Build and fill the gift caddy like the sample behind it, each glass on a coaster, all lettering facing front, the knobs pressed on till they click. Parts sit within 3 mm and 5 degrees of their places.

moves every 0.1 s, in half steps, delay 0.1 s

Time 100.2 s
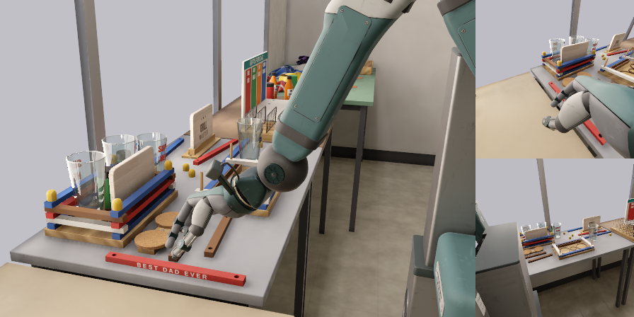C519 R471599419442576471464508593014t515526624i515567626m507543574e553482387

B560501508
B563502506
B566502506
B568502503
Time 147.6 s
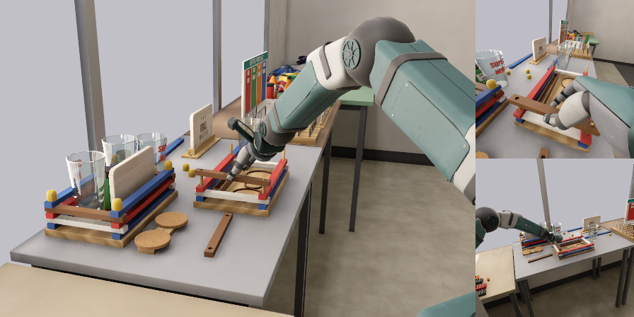C519 R497606524443580517531502595007t516532624i515563626m507544568e548519417

R500526500t500503499i501497499
R502516499t500501500i500499500
R500506500t500499500i500501500
Rt500497500i499503500
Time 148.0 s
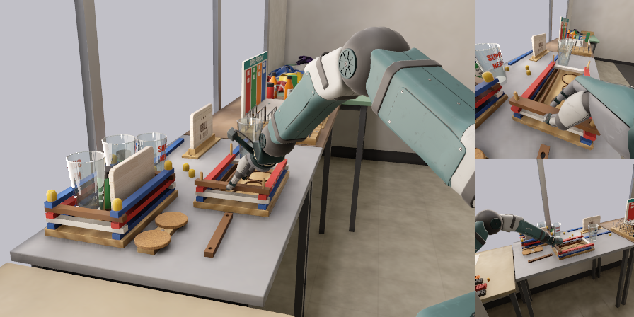C519 R497610524443580517531502595009t516530625i515564626m507544568e547521418

Rt500495500i500505500
Rt500493500i500506500m500500502
Rt500495500
Ri500502500
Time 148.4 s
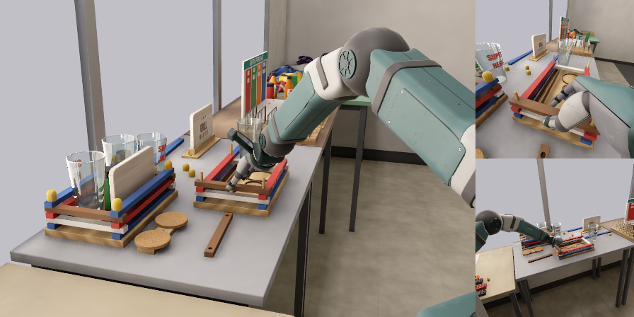C519 R497610524443580517531502595018t515524625i515570626m507544569e547521418

Rm499500502
hold
R500496500m500500502
R501478497m500500502
R500464496503496496500m500500502
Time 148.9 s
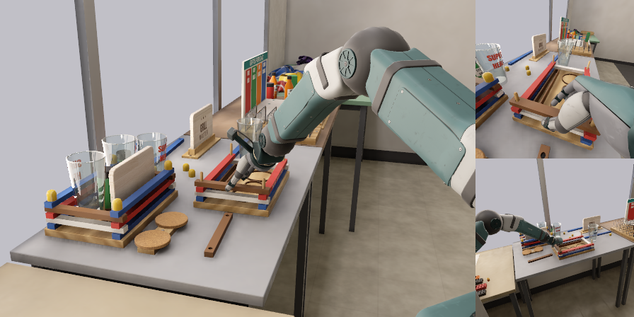C519 R497607523443580517531502595018t515524624i515570626m506544572e547520417

R497470490506488490500m500500502
R492484486508482482500
R490494483509478479500
R490496478510476476500m500500501
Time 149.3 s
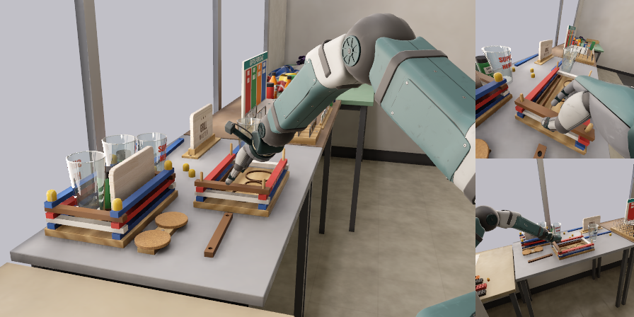C519 R496604520452587514517493598018t515524624i515570626m506544574e547516415

R490496478511474475500
R490498478511474475500
R490500478511474475500
R490498478511474475500
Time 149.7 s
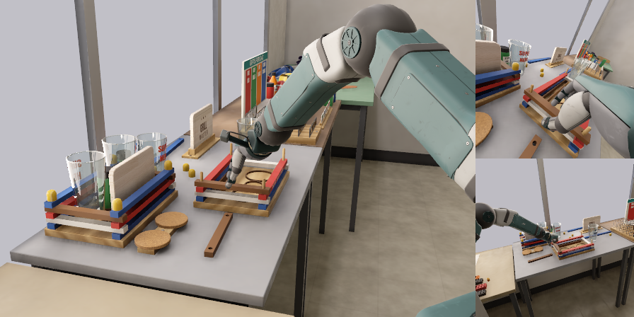C519 R495604516465592514497484599018t515524624i515570626m506544574e546513413

R490500478511474475500
R490498478511474475500
R491498475510474476500
R491498475511476478500
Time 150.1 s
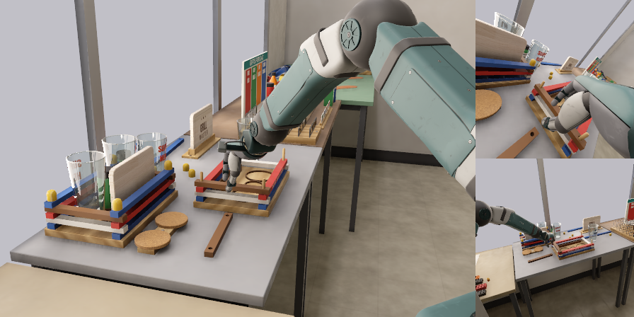C519 R493604511481597517472478593018t515524624i515570626m506544574e545510410

R490500478512474477500
R490500478512474477500
R492502477512474477500
R494500476512474477500
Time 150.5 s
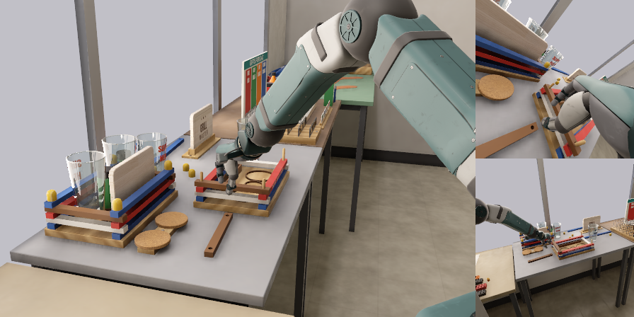C519 R492604507493597523453476585018t515524624i515570626m506544574e544507408

R494500476512474477500
R492500477512474477500
R492500477512474477500
R494500476512474477500
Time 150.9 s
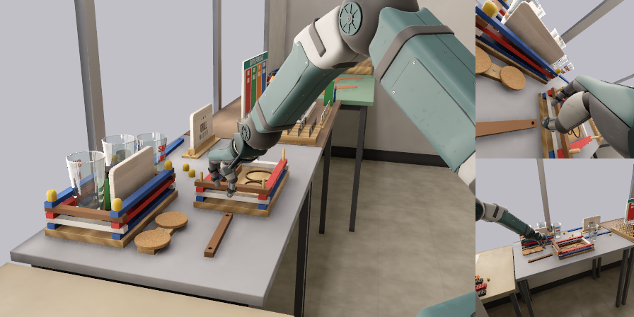C519 R491604501506594534431479569018t515524624i515570626m506544574e543505405

R494500476512474477500
R494502476514474476500
R494502476514474476500
R495502475512476477500
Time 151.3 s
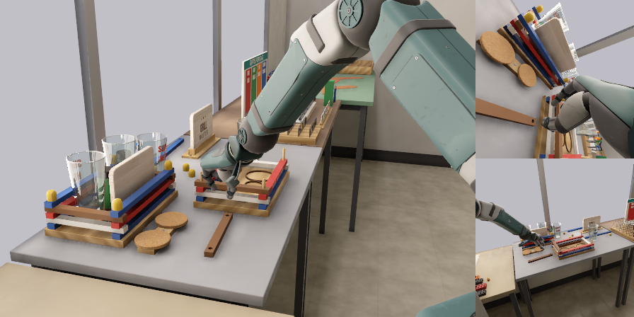C519 R490604497515588546416487552018t515524624i515570626m506544574e542503403

R495500475513476479500
R495504475515474478500
R496510477515474478500
R497516479515476478500
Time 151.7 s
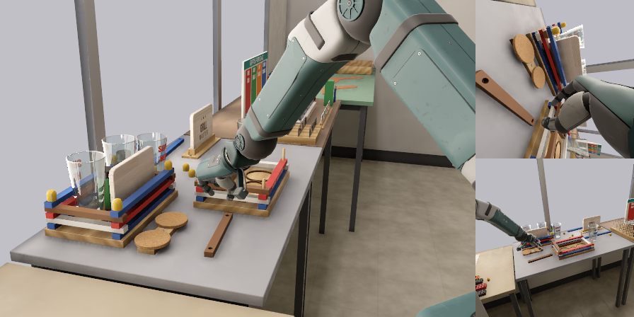C519 R490605493519580557407496537018t515524624i515570626m506544574e541501400

R496530477513476479500
R497544479512478480500
R499552487508484486500
R499550494505492493500
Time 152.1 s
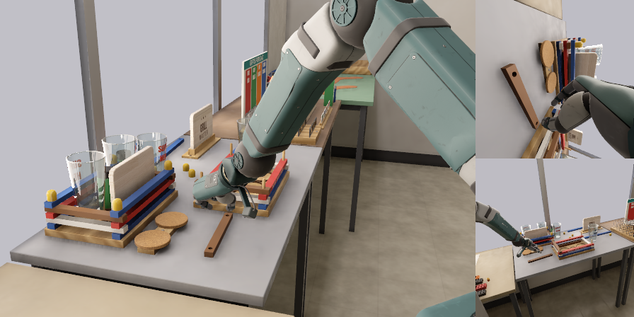C519 R489614489520571567403507521018t515524624i515570626m506544574e539504402

R498532497
R499510498
hold
hold
R500518500
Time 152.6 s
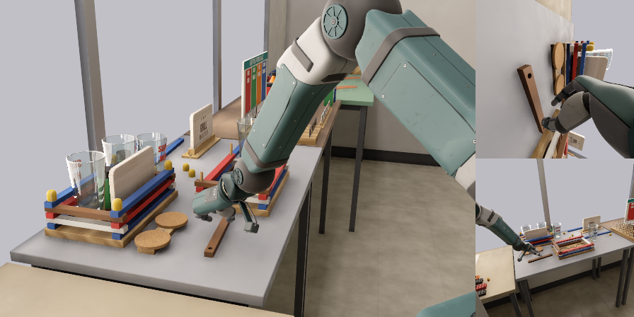C519 R489617488520571567402508521018t515524624i515570626m506544574e537506403

R502536499
R503538501
R500530500t500505500i500494500
R500518500
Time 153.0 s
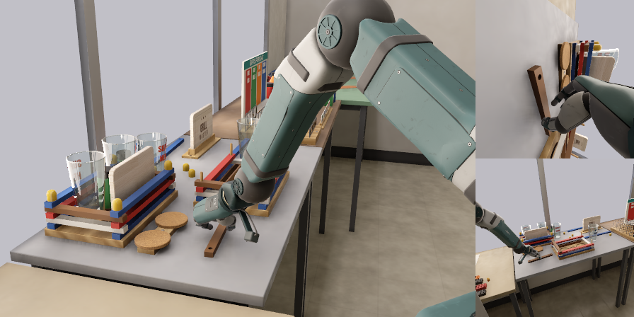C519 R489624489520571567402508521017t515525624i515569626m506544574e536511406

R499510498t500505500i500494500
Rt500505500i500495500
R502502499500500500500t500502499i501496499
Rt500507498i501490497m500500498
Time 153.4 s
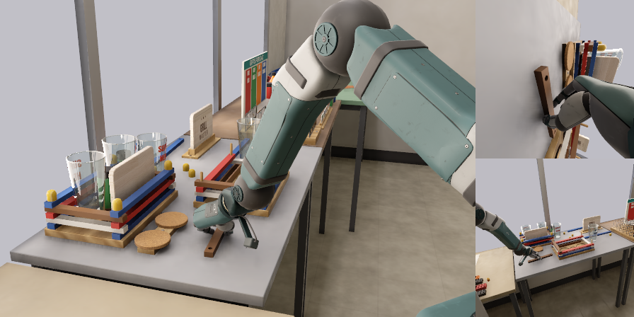C519 R489625488520571568402507521009t516530625i515564626m506544574e536512406

Rt500512497i502486496m500500497
Rt501512497m500500497
Rt501513496i502487496m500500497
R500496500t501514496m500500497
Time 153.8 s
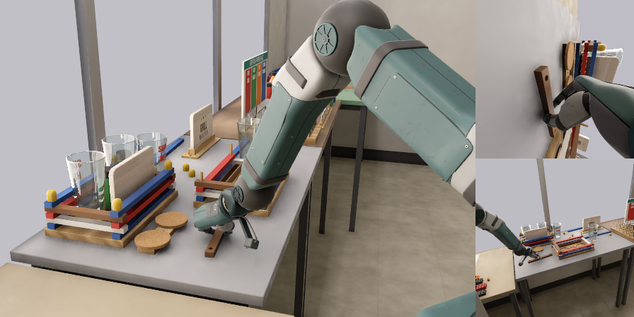C519 R489625488520571568402507521007t515531624i515561625m506544571e536512406

R498472497t501512497m500500497
R494442490500498500500t501509498i502490497m500500497
R483428466500494500500t501505499i501494499m500500497
R469432440501490502500t501503499i501496499m500500497
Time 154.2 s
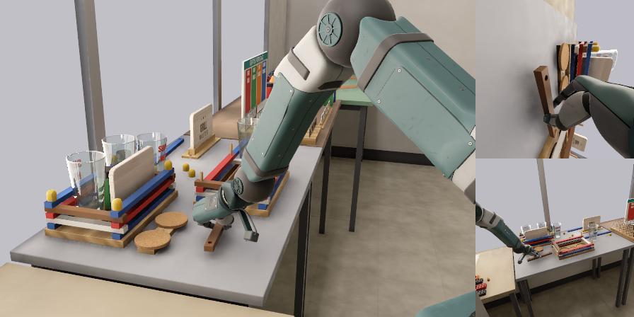C519 R487615485518571568402507519007t515531624i516562626m507544567e537504401

R459444422501488502500i500496499
R457458412499486503500i500496499m499500500
R461468405499486503500m500500501
R462474400500484504500t500506499i500495499
